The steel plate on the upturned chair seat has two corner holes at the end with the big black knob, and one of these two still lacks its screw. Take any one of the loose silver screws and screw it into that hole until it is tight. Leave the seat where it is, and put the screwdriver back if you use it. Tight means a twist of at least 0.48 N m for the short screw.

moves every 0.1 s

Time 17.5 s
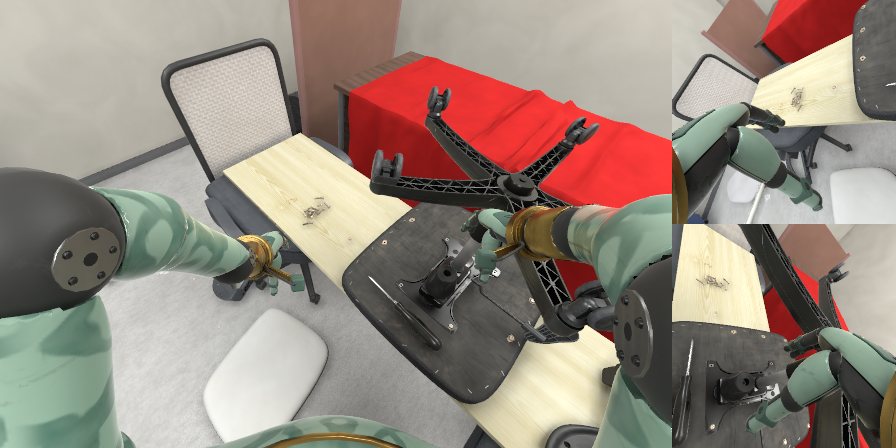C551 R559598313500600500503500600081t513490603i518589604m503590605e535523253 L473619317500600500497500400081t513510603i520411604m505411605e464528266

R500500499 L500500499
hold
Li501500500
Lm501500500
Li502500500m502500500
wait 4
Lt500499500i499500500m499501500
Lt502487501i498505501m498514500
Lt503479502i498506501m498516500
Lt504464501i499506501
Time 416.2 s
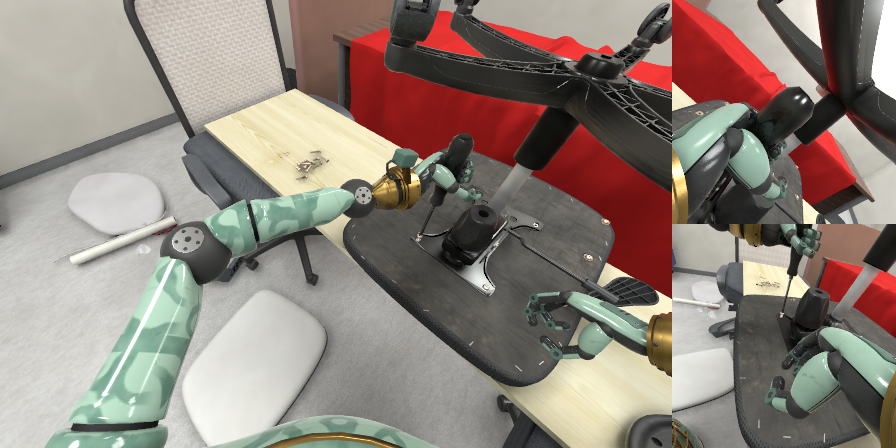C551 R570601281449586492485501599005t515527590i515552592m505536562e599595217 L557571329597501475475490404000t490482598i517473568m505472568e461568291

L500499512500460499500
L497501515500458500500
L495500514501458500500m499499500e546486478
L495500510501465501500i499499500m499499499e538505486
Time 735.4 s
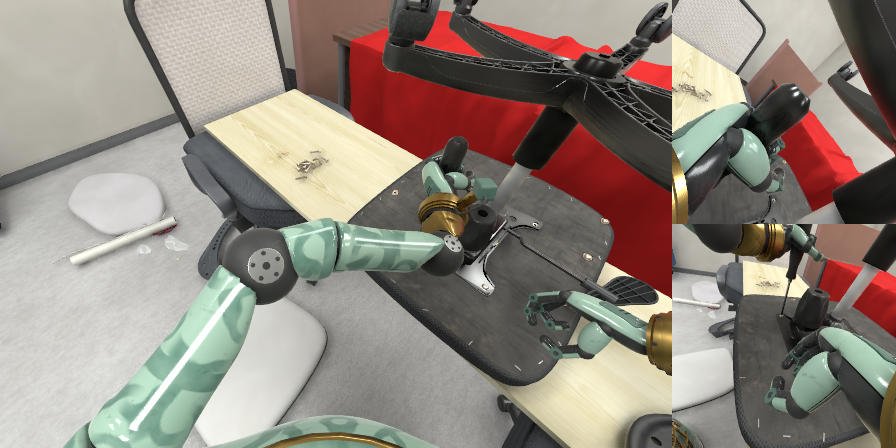C551 R570601281449586492485501599005t515527590i515552592m505536562e599595217 L555572341582500558558490419000t492473596i516473562m504476559e482559282

hold
hold
L499500497500506500500
L500500495500513500500
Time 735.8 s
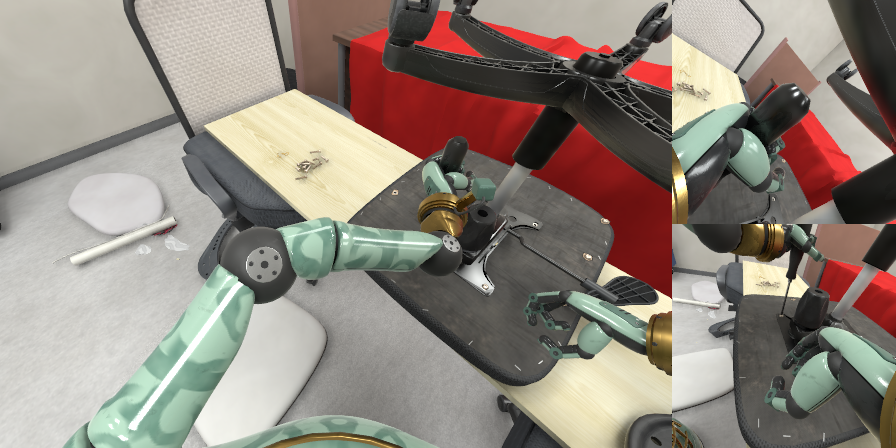C551 R570601281449586492485501599005t515527590i515552592m505536562e599595217 L555573340584500555555491417000t492474596i516473562m504476559e481559283

L501501493500519500500
L501501492500524500500
L501502491500527500500
L501502490500528499500
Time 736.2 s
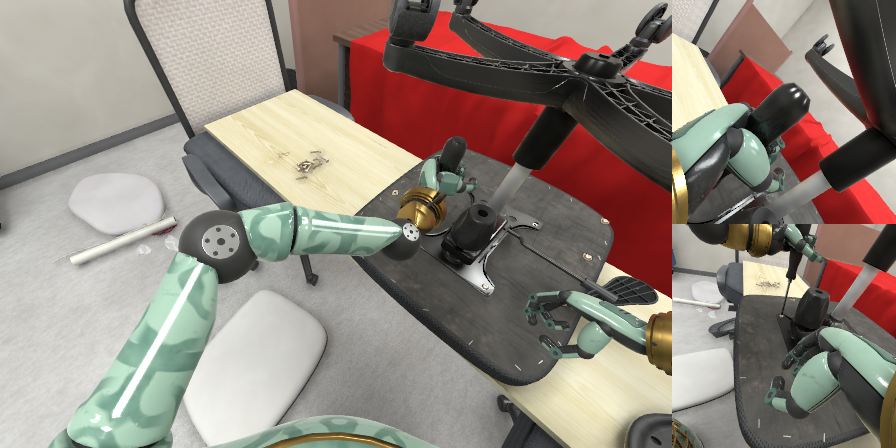C551 R570601281449586492485501599005t515527590i515552592m505536562e599595217 L556573337597500524524491403000t492474596i516473562m504476559e470558287

L500502490500528499500
L499502490500528500500
L498502490500528500500
L497502491500528500500
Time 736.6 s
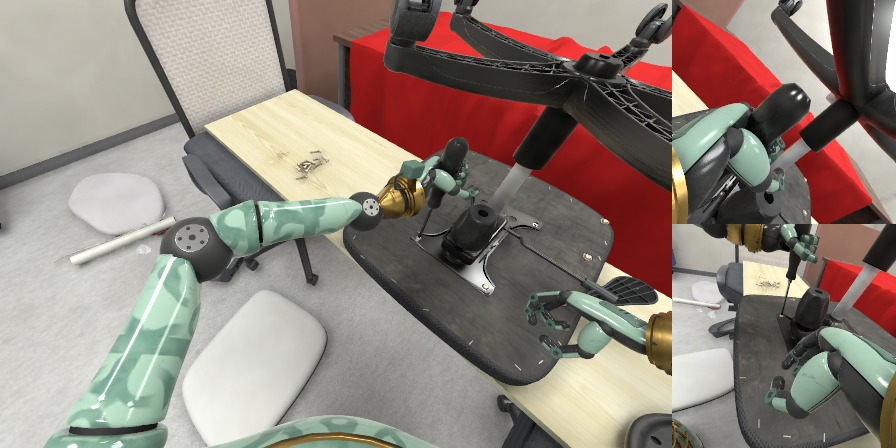C551 R570601281449586492485501599005t515527590i515552592m505536562e600595217 L557573331598501482482491402000t492474596i516473562m504476559e461567291

L495502492500527500500
L493502493499526499500
L494502493499522498500
L495502494499516498500
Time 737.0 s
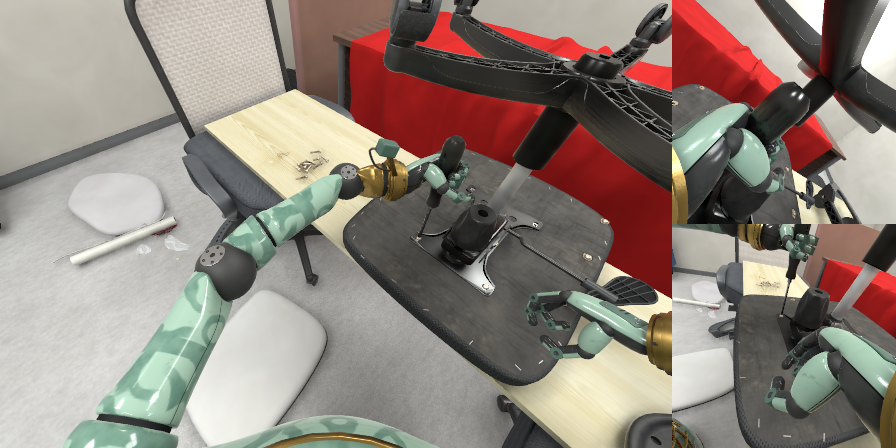C551 R571601281449586492485501599005t515527590i515552592m505536562e600595217 L555573327585501447447490415000t492474596i516473562m505476559e467578291

L497502496499508499500
hold
hold
Li500502505m500501507
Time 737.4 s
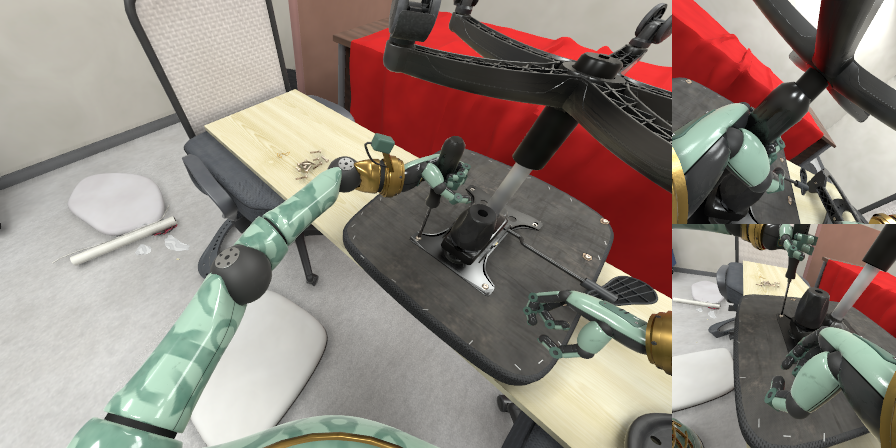C551 R570601281449586492485501599005t515527590i515552592m505536562e600595218 L554573326581501441441490420000t492474596i516473562m505476559e471577290

Li500501506m500499511
Li500501506m500497513
Li500500507m500496513
Li500501506m500499508
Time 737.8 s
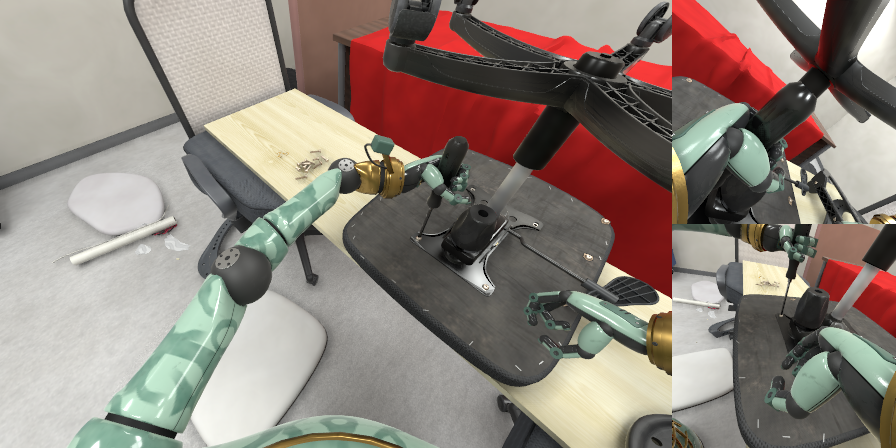C551 R570601281449586492485501599005t515527590i515552592m505536562e599595217 L554573326581500441442490420000t492473596i516474570m505474574e471577289

L498499497500500499500i500501505m500503502
Li500502504m500504497
Li500502502m500504496
Li499502498
Li499501494
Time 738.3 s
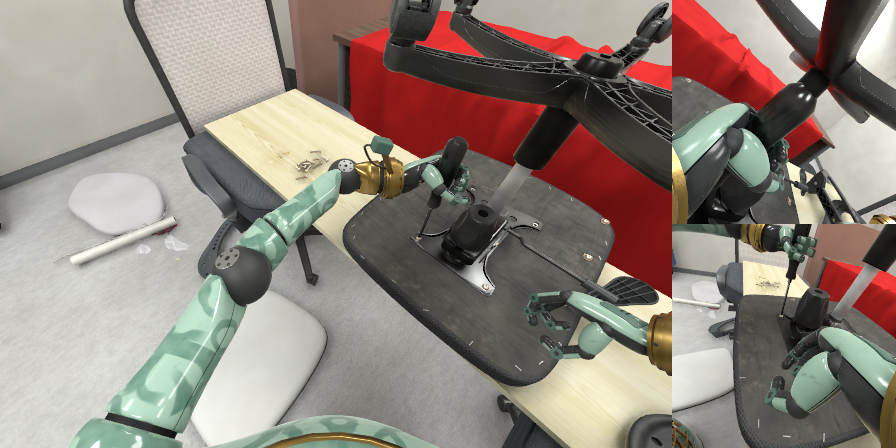C551 R570601281449586492485501599005t515527590i515552592m505536562e599595217 L554573326581500441441490420000t492474596i516476575m505477574e471578289

Li499500493
hold
Li500498496
Li501497499
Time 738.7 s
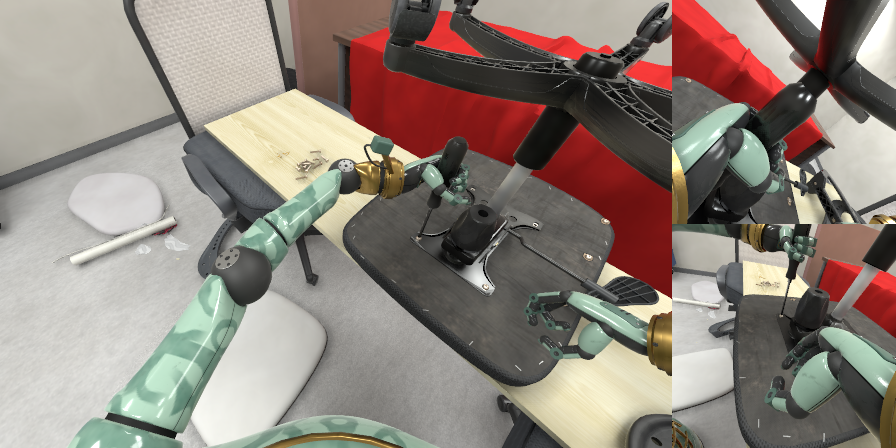C551 R570601281449586492485501599005t515527590i515552592m505536562e599595217 L554573326581500441441490420000t492474596i515475567m505477574e471578289

Li502497502
L498499497
Li500502505
L498500497i499502503
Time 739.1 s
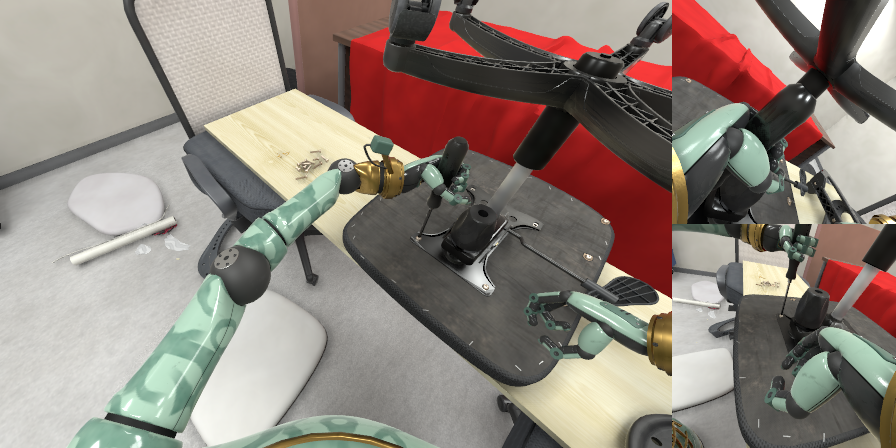C551 R570601281449586492485501599005t515527590i515552592m505536562e599595217 L554573326581500441441490420000t492474596i517474572m505477574e471578290

L498500497i499502501
hold
L499500498500498500500
L500499501500491500500i500500499
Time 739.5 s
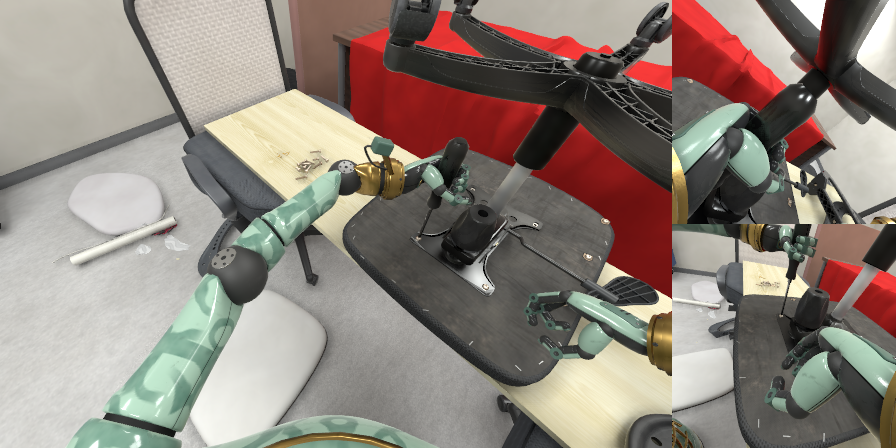C551 R570601281449586492485501599005t515527590i515552592m505536562e599595217 L554573326583500444444490418000t492474596i516475572m505477574e469578290

L501498503501482500500i500500498
L503498505501472500500
L504496506500466499500i500500499
L503497508499463498500i500500501m500499498e512445491
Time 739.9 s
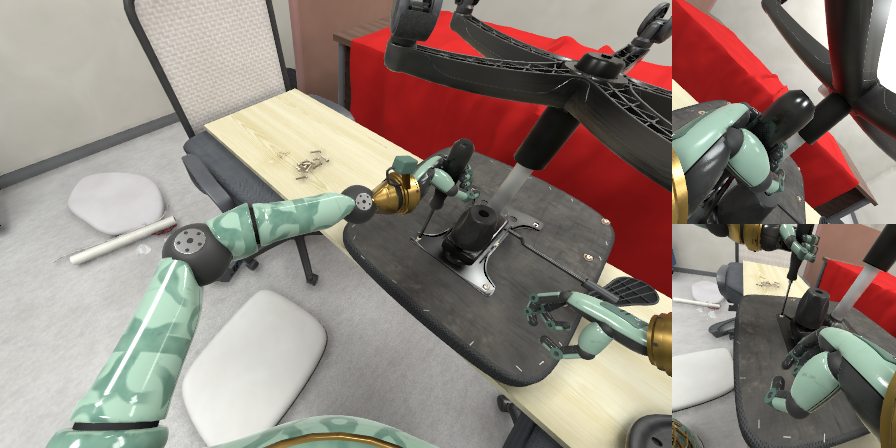C551 R570601281449586492485501599005t515527590i515552592m505536562e600595217 L557572330599499483483490402000t492474596i516475570m505477574e461569291

L499499513500460499500e529454484
L496501515500458501500m500498497e541471481
L495501514500458501500i500499501m500498498e546489480
L496501509500466501500e539506486
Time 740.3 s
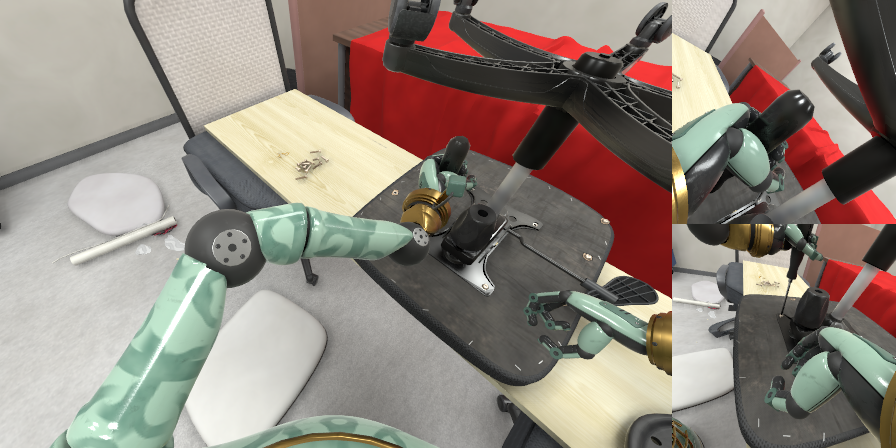C551 R570601281449586492485501599005t515527590i515552592m505536562e599595217 L555572339590499543542491410000t492473596i516475571m505475571e475555284

L497501505500475501500m500498500e528515491
L497501502500486500500e517514496
hold
Lm500499500
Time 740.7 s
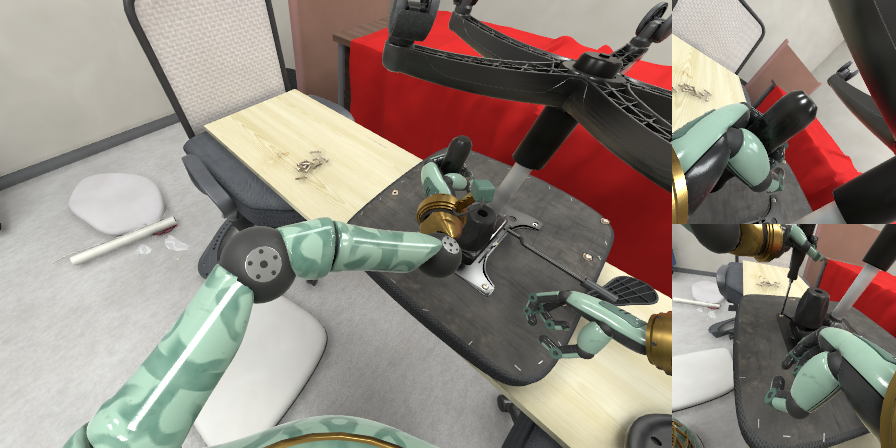C551 R570601281449586492485501599005t515527590i515552592m505536562e599595217 L554573340582500557557491419000t492473596i516474572m505473572e482559282

hold
L499500499
hold
L499500500
hold
